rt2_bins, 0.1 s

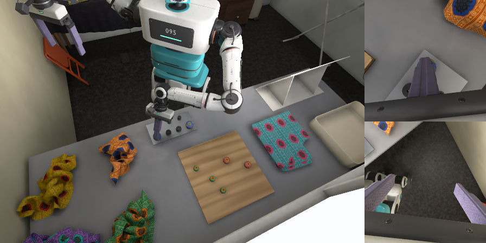R 383 -356 425, 0 0 -100, 0 -100 0, 128. L 451 38 51, 42 -1 -91, -2 -100 0, 0. Base. Camera 858 283 954, -50 -14 -85, -34 94 5

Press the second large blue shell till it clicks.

0 128 128 128 128 128 128 0 128 129 135 128 128 128 255 128 128 128
